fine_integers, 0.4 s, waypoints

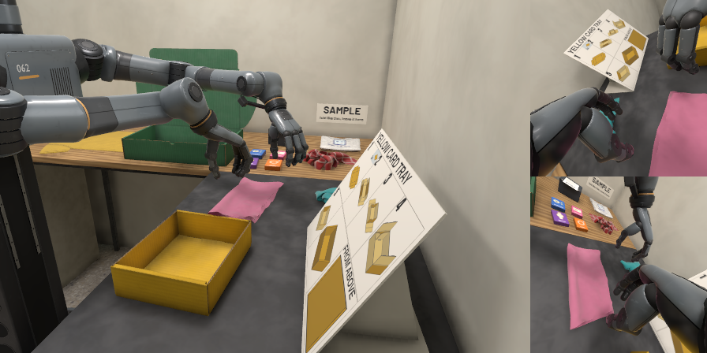R 572 17 135, 0 0 -100, 76 65 0, 36, tips 17 21 123, 26 73 125, 6 73 125, -15 73 121. L 698 165 131, 0 0 -100, -70 71 0, 57, tips 17 -10 123, 27 -83 124, 6 -83 125, -16 -83 121. Base. Camera 803 -809 444, -15 92 -35, 99 16 1
57242,1710,13458,13146,28528,62,3615,1689,2075,12345,2593,7339,12499,560,7340,12489,-1494,7334,12111,69812,16542,13147,11957,-29044,44,5653,1654,-1008,12336,2686,-8298,12437,560,-8323,12472,-1584,-8325,12121,0,0,0

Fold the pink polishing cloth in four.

53693,2555,10632,6315,30836,224,3646,1696,2075,12347,2566,7348,12496,560,7347,12485,-1473,7304,12106,66364,10298,11908,5648,-30854,-67,5685,1664,-1050,12335,2677,-8246,12436,560,-8293,12468,-1579,-8272,12119,4,1,1
